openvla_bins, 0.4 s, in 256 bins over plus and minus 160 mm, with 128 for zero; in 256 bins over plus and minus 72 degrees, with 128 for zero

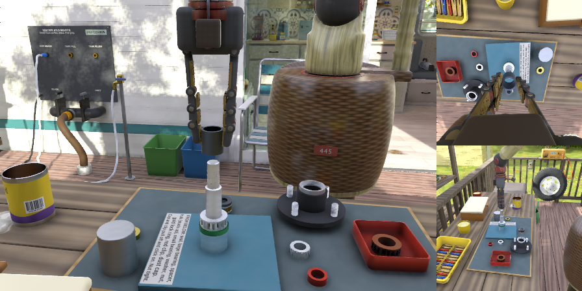R -10 -25 551, 0 94 34, -100 -2 7, 34. Camera 400, -1 -94 -34

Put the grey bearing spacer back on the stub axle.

128 156 138 128 128 128 54
